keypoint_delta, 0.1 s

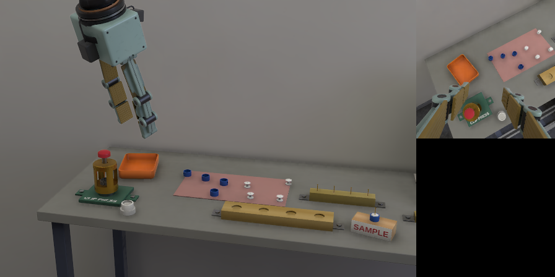R -153 365 1130, 17 94 30, 66 12 -75, 76. Camera 544, 0 34 94, 100 0 0

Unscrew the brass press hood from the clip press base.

R487503503510502495482506485
